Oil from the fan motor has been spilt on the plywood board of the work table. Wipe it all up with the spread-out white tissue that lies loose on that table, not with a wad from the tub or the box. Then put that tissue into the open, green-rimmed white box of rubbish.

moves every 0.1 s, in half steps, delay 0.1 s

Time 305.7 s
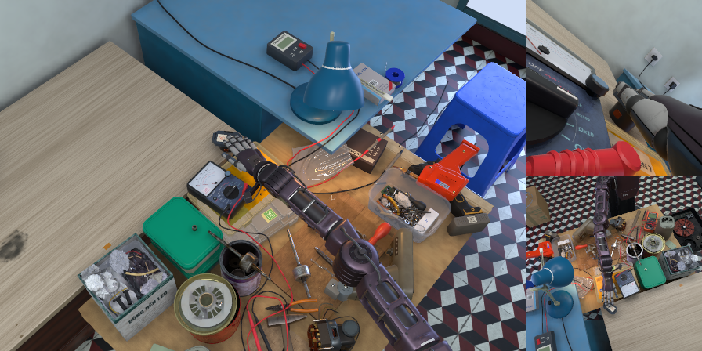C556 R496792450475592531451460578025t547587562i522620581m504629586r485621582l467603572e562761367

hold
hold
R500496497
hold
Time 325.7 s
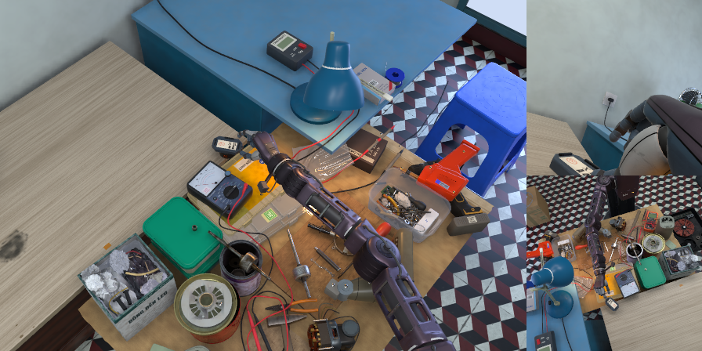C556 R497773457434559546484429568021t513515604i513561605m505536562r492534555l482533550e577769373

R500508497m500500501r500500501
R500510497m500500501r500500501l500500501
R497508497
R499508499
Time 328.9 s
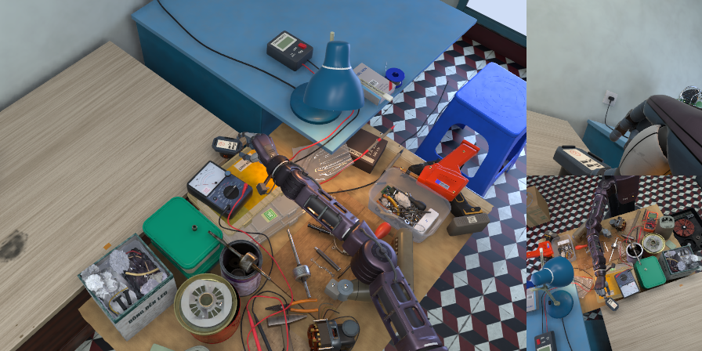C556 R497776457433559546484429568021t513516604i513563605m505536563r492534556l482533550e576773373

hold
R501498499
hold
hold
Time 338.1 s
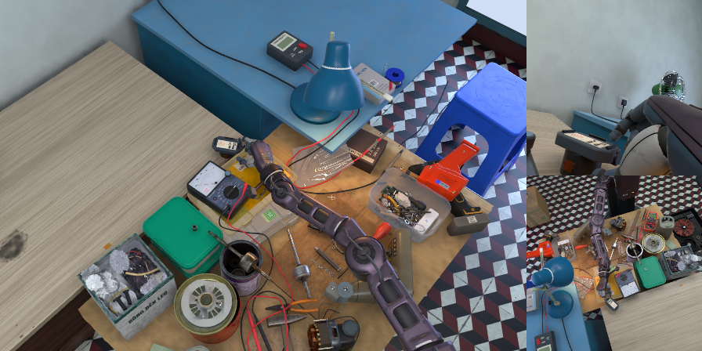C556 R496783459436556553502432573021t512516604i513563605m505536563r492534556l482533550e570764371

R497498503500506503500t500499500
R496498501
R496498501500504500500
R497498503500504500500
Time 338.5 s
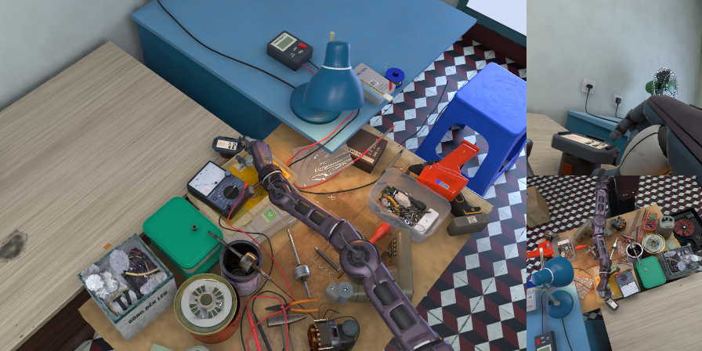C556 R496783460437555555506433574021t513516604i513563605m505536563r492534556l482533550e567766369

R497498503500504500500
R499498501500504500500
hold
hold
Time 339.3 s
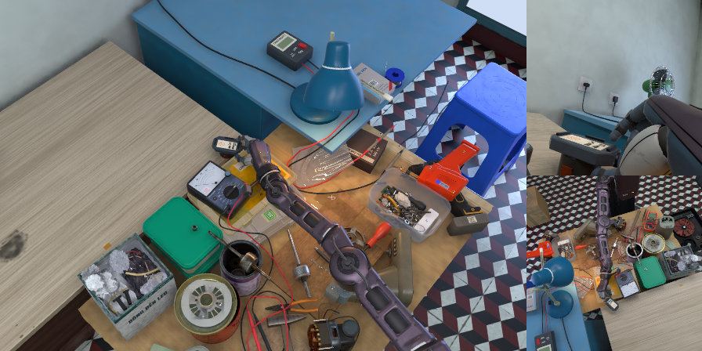C556 R495783460438555556508433574019t513517604i513561605m505536562r492534556l482533550e561768366

Rr500500497l501500498
R500498494t500497501i500503501m500500502r500500501l500500501
R499498496500500503500t500498501i500502501l500500502
R499498496t500497501i499502501m500500502
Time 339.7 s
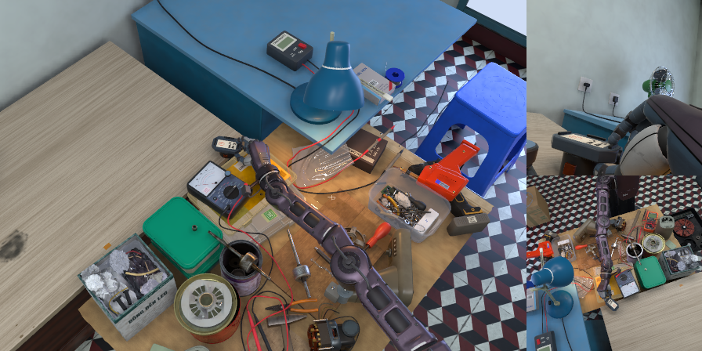C556 R495783460438555556508433574015t512520604i513559605m505536561r492534554l482533549e562767366

Rt500501500
Rt500501500
R499498496i500499500
hold
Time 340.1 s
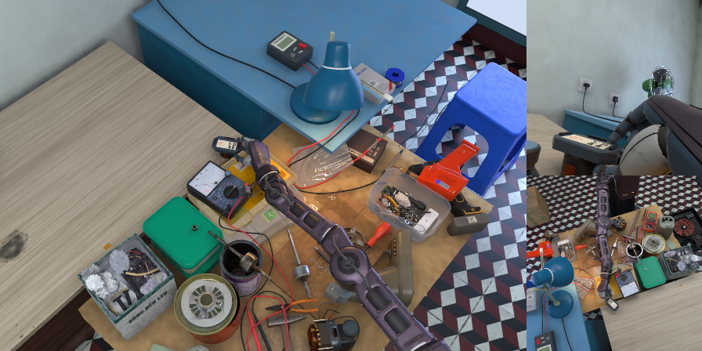C556 R494783460437554556509433574016t512520605i512560606m505536562r492534555l482533550e561768366

hold
hold
Rt500502500i500498500
Rt501506499i501493499m500500499r500500499l500500499
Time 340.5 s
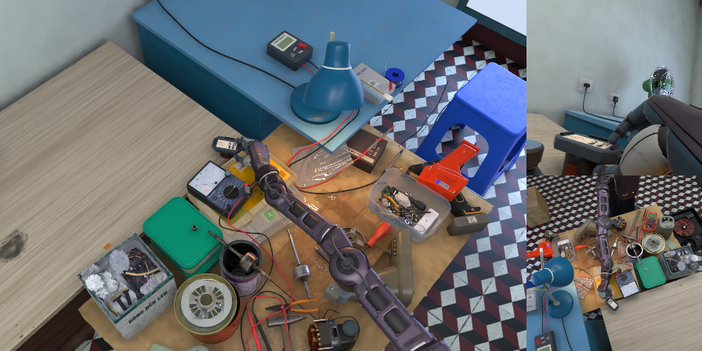C556 R494783460437554556509433574015t512520605i513559606m505536562r492534555l482533550e561768366

Rt501510498i501489498m500500497r500500497l500500498
Rt501508498i501492498
Rt501507498i501492498m500500497l501500498
Ri501493498m500500497r500500498l501500498
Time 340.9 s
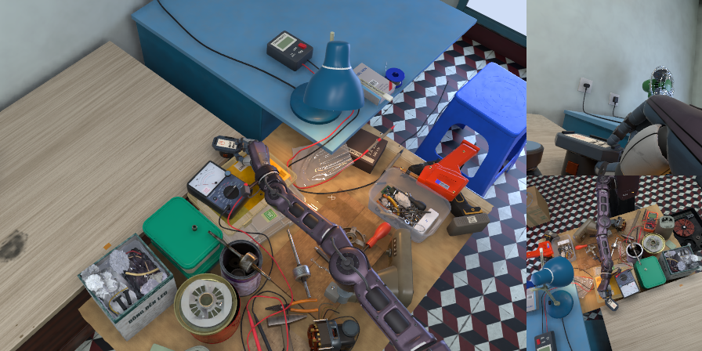C556 R494783460437554556509433574009t513524604i513555605m505536559r492534553l482533548e561768366

Rt500505499r500500498
Rt500504499m500500497r500500498l500500498
Rr500501498
Rm500501498
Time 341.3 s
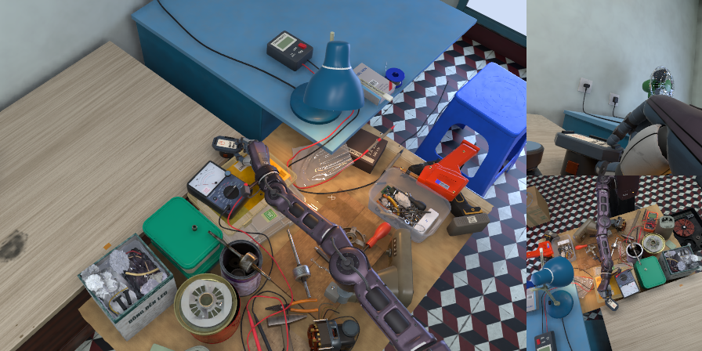C556 R494783460437554556509433574009t512525604i513555605m505536556r492534551l482533546e561768366

hold
Rt501502500i500496499m500501500r500501499l500501499
Rm500500501r500501500l500501500
R501500496m500500502r500500501
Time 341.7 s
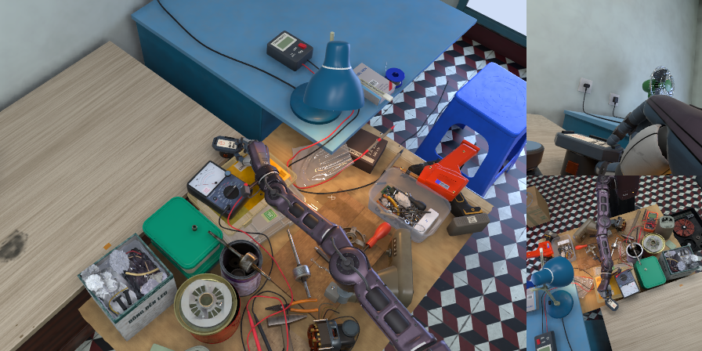C556 R494783460437554556509433574010t512524604i513555605m505537555r492535549l482534545e561768366

R503500494
hold
R503498494
hold
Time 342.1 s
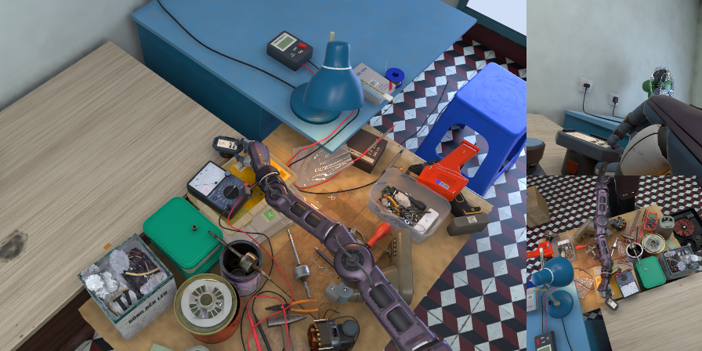C556 R494783459437554556509433574010t512524604i513555605m505537556r492535550l482534545e563767367

R503500494
R503500494
hold
R501498496
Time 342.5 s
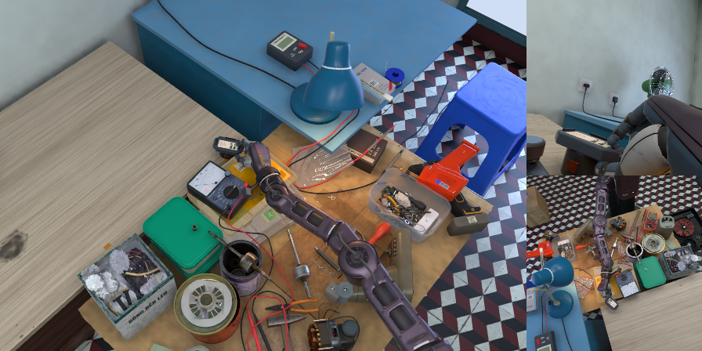C556 R495783459438554556509433574010t512524604i513556605m505537556r492535550l482534545e566766369

R500498494
hold
hold
hold
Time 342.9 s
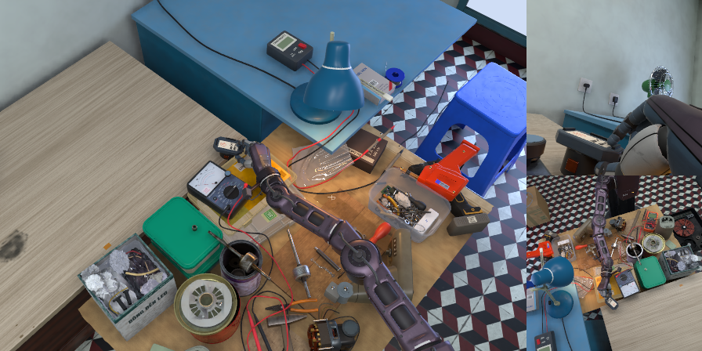C556 R495783458437554556509433574010t512524604i513556605m505537556r492535550l482534545e567766369

Rt501502500i500498500
Rt501500500i500501500
Rt500498500i500502500
Rt500497500i500502500
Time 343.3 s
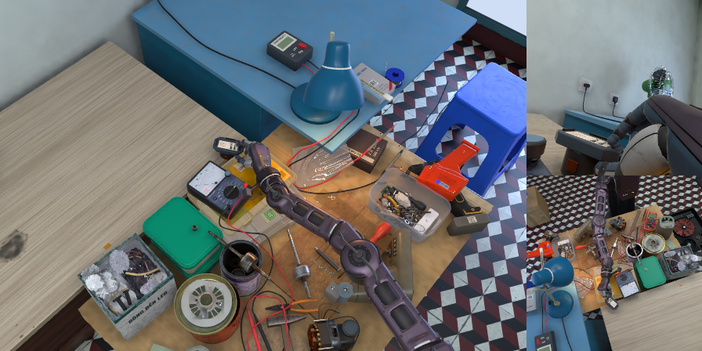C556 R495783458437554556509433574011t513523604i513557605m505537556r492535550l482534545e567766369

Ri500502500
hold
hold
Rt500499500m500500501r500500501l500500501
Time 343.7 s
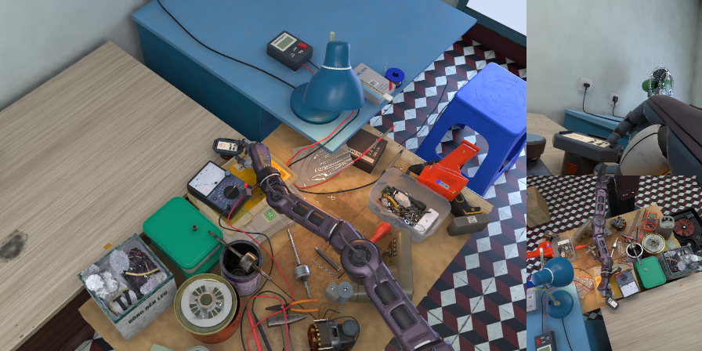C556 R495783458437554556509433574015t512521604i513559605m505537557r492535550l482534545e567766369

Rm500499503r500500502l500499502
Rt500499500m500499504l500499503
Rm500500504r500500502l500499503
hold
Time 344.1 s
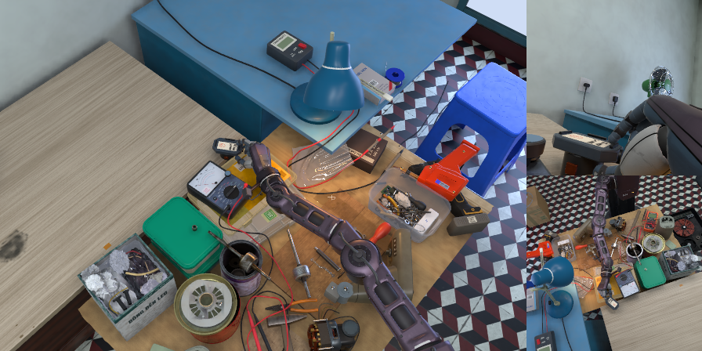C556 R495783458437554556509433574015t512520604i513559605m505536560r492534552l482533548e567766369

Rm500500502r500500502
R499496499500498497500i499500500l501500501
R497496500500496497500
R497496500500496497500r500500501
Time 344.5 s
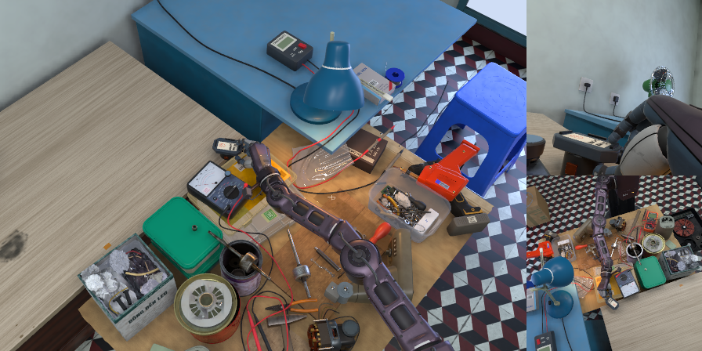C556 R495783459438555556508433574015t512520604i513559605m505536562r492534554l482533550e567766369

R497498497500498497500
R497498497500498497500r500499501
R497498500501498496500
R497498500501498496500
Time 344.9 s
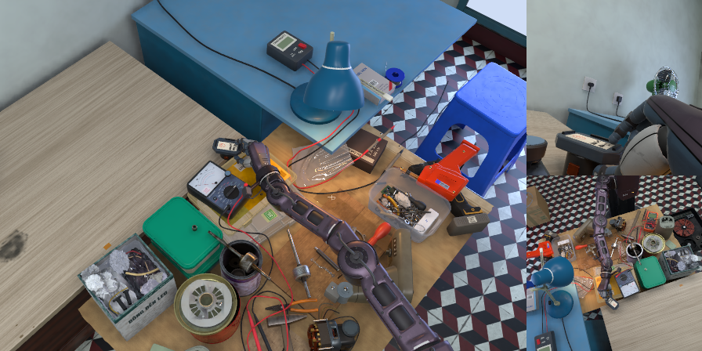C556 R494783459438556554505433574015t512520604i512559605m505536562r492534555l482533550e565766369

R497496497500496497500
R499496499500496497500
hold
hold
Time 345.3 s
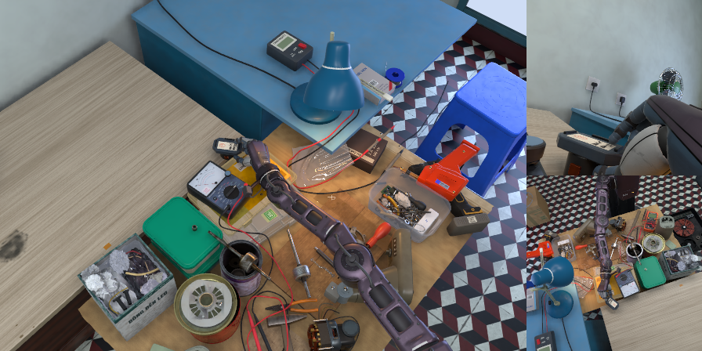C556 R494783459438558553501433574016t512519604i512559605m505536562r492534556l482533550e563766367

hold
Rt501501500i501498500
Rt501506499i501494499m500500499r500500499l500500499
Rt501511498i501490498m500500497r500500497l500500498
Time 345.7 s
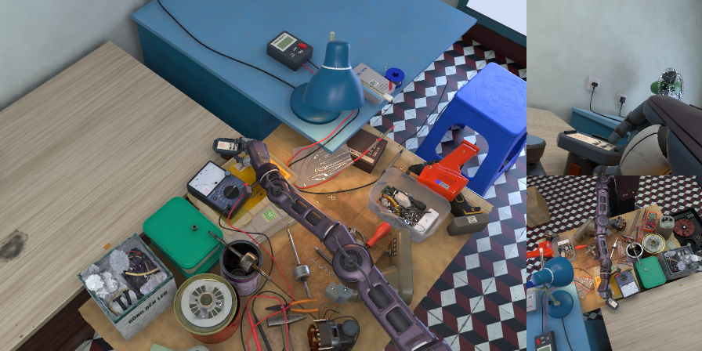C556 R494783459438558553501433574015t512520604i513558605m505536562r492534555l482533550e563766367

R500498497t502515496i502486496
Rt501512497m500500497r500500497l501500498
Rt501510497i502486496m500500497l501500498
Rt501510497i502484495r500500498
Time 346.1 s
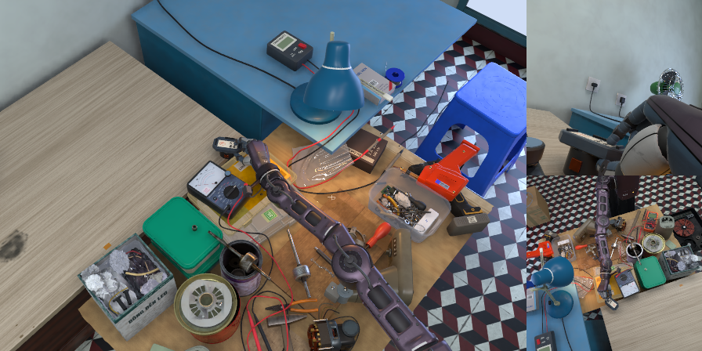C556 R494783459438557553502433574007t513527603i514555605m506536559r492534552l483533547e562767367

Rm500500497r500500498l500500498
Rt501511497r500500498l500500498
Rt501510498i501487496m500500497r500500498
Rt501512496i501484494r499501498l500501498
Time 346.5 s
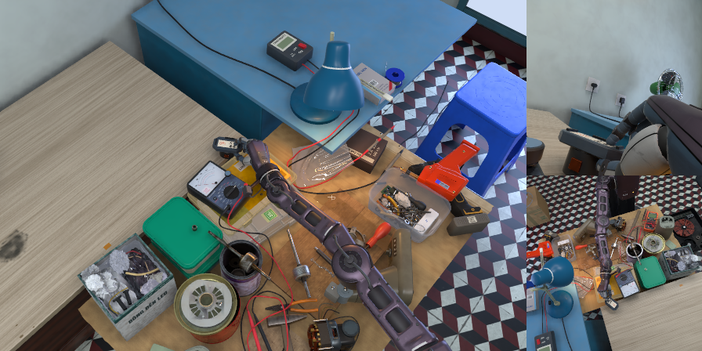C556 R494783459438557553502433574006t513527603i514554605m506536555r492533550l483533545e562767367

Ri501483494m500501498
Rt502511496i502484494
R499502499t502510497i502485495m500501499r500501499l500501499
hold
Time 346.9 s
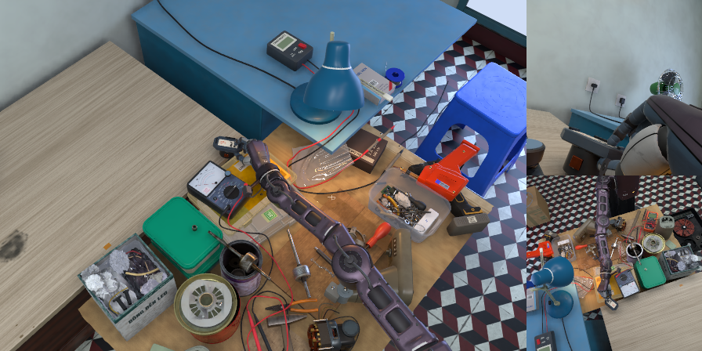C556 R494782459438557554502433574006t513528603i513555605m506537553r491534548l482534544e562767367

Ri502483494r500501499
Ri503485495r500501499l500501500
hold
R500502497
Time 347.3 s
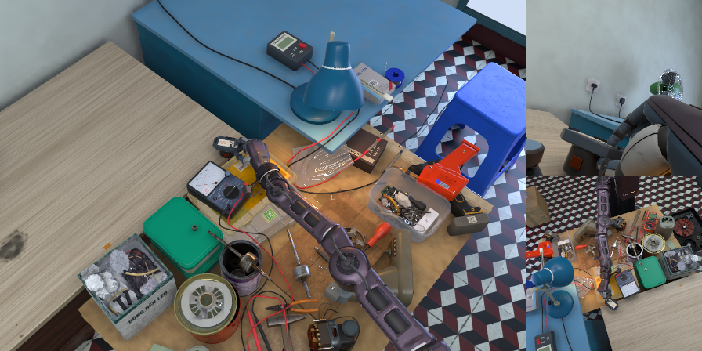C556 R494782459438557553502433574006t513528603i513554605m506538553r492535547l482535543e561767366

R500500497i502484494r500501500
R500498497
R501496496t501511497i501482494
R501496496
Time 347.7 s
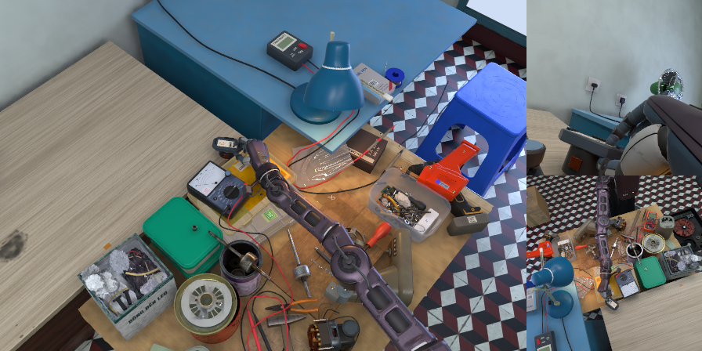C556 R494782459438557553502433574005t513528603i514554605m506538553r492536547l482535543e561767366

R503496497
R501496499t501510497i502487495
R501494499t501506498i501491497
R501494496t501503499i501494498
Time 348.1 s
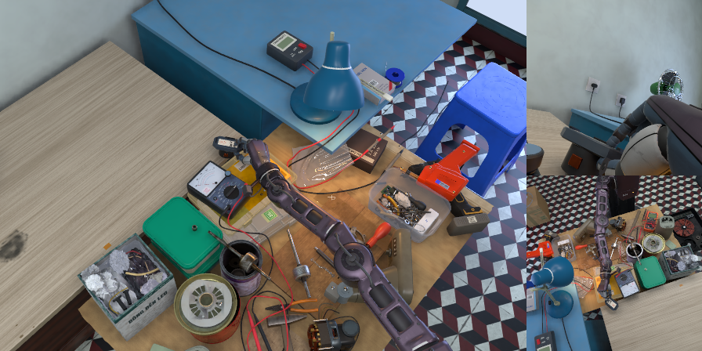C556 R494782459438557553501433574005t513528604i513553605m506538553r492536547l482535543e563766367

Rt501501500i501496499m500500501
R503494497r500499501l500499501
Rt500503499i501495499m500500502
Rt500504499i500496499m500500501
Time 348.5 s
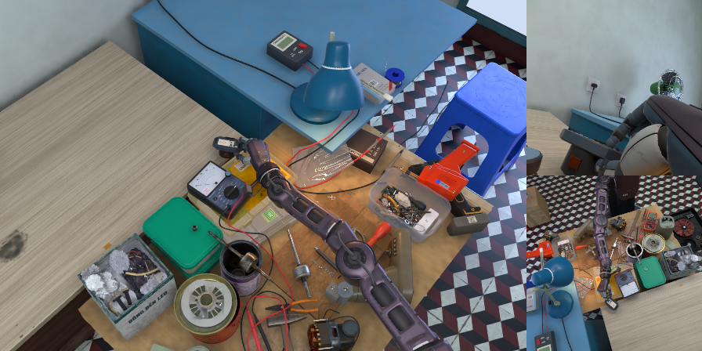C556 R494781459438558553501433574007t513526604i513552604m506537553r492536548l482535543e564765368

Rt500505499i500496499
Rt500504499i500497499m500500501r500500501
Rt500508498i501493498l501500501
R500496497t501514496i502487496
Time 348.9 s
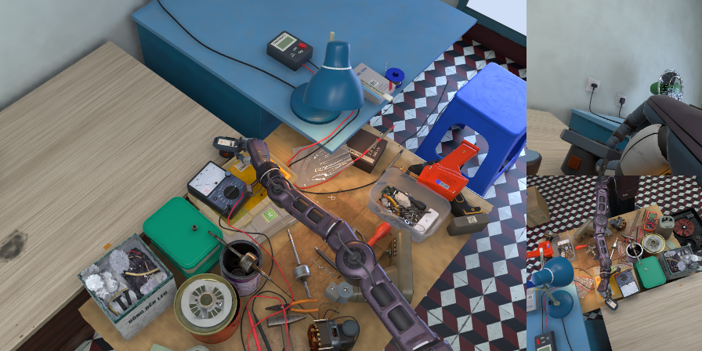C556 R494781459438558553501433574006t513526604i513552604m506537554r492535549l482534544e564765368

R500494497t502515495i503485495m500500499r500501499l500500499
R500494497t502515495i503484494
R500494497l500501499
R500494497m500500499r499500499
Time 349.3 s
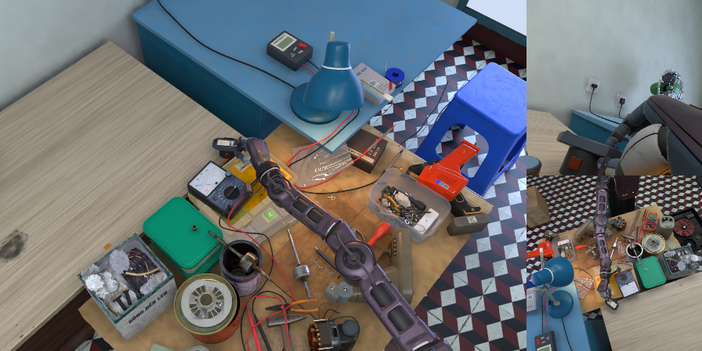C556 R494781459438558553501433574003t513528604i514550605m506537554r492536548l482534543e564765368

hold
R503494497
R503494497
R501492499
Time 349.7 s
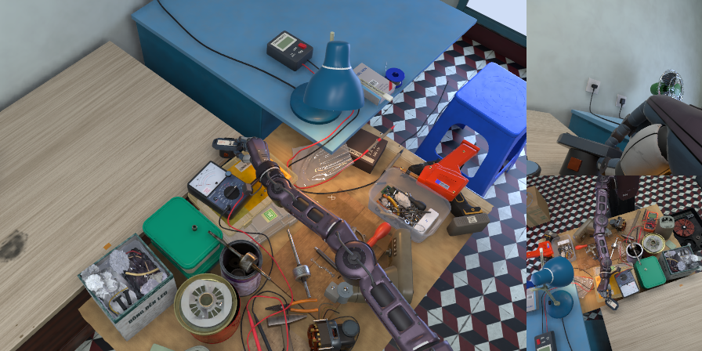C556 R494780459438558553501433574003t513528604i514550604m506537553r491536547l482535543e564764368

hold
R500494497
R501494496
R501492496
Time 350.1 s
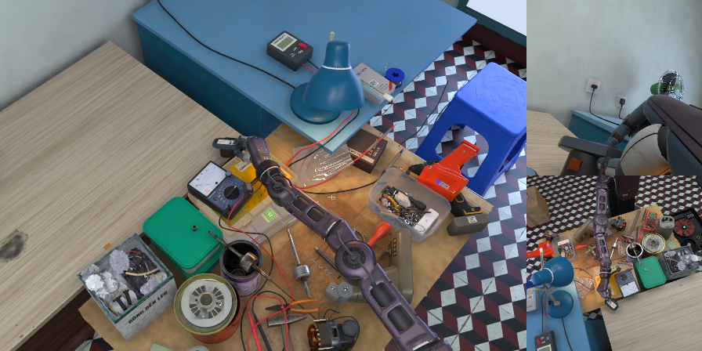C556 R494779459438558553501433574002t513528604i514549604m506537553r491536547l482535543e564764368

R500492497t502515495l500500499
hold
R500494497
R501492499
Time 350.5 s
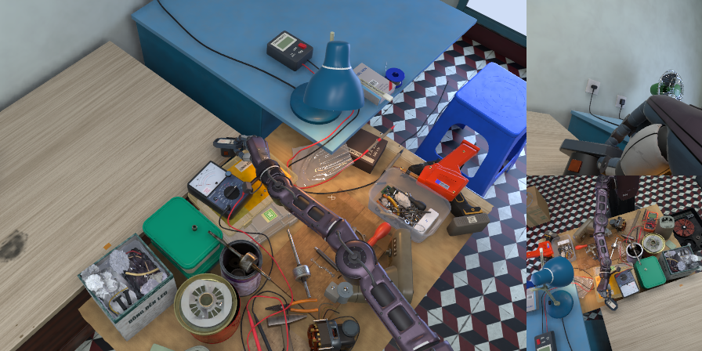C556 R494779459438558553501433574002t513529604i514549604m506537553r491536547l481535543e564763368

hold
hold
R501496496
hold
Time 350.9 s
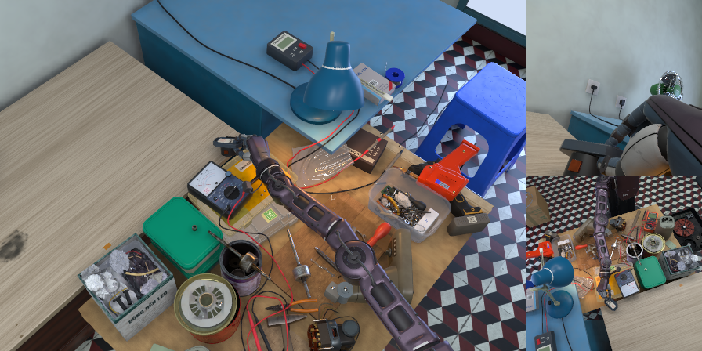C556 R494778459438558553501433574002t513529604i514549604m506537553r491536547l481535542e564763368

hold
R500496497501500499500
R500494497504500496500
R500492497504498496500
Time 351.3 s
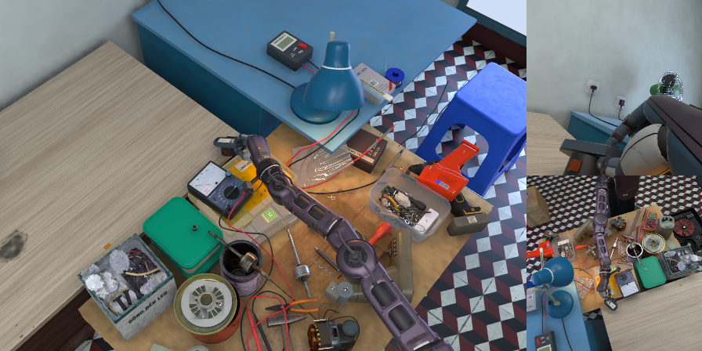C556 R494778460438558553501433574002t513529604i514549604m506537553r491536547l481535542e564763368

R501492496504498496500
R501492496504498496500
R501492496506500494500t503515495
R501492496506500494500
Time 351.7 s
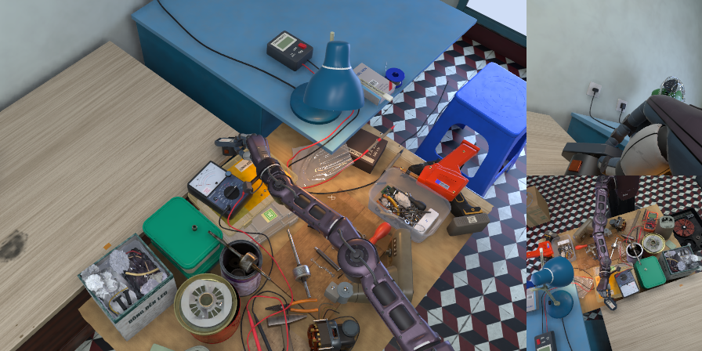C556 R494777459440558554498431572001t513529604i514549604m506537553r491536547l481535542e565762368

R503492497503498494500
R503492497503498494500
R503492497506498494500
R501492496508498494500
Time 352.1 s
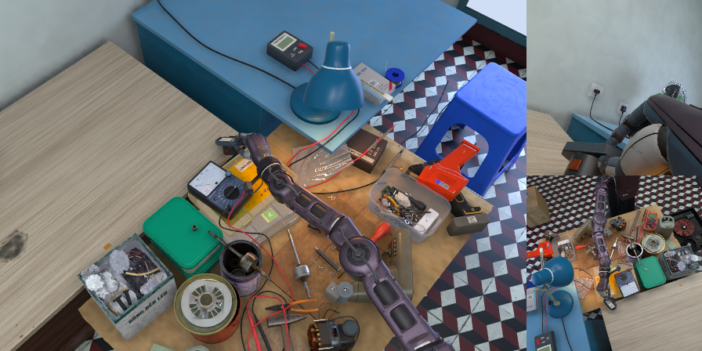C556 R494776459442560555494429570001t513529604i514549604m506537553r491536547l481535542e566761369

R503492494507498493500
R501494493507498493500
R503494494506498494500
R503496494506498494500
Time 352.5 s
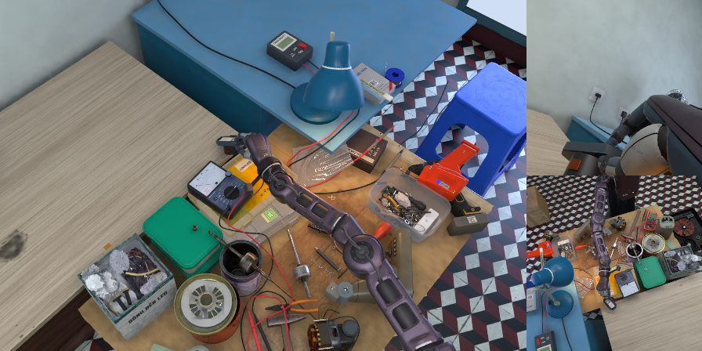C556 R495775459444559557490426567001t513529604i514549604m506537553r491536547l481535542e568760370

R503494494507498493500
R501494493507498493500
R501492496507498496500
R501494496
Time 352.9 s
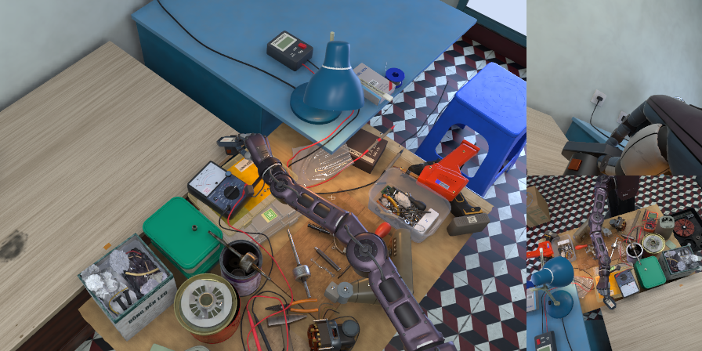C556 R495775458446560559485424563001t513529604i514549604m506537553r491536547l481535542e569759371

hold
hold
hold
R501494496503500500500
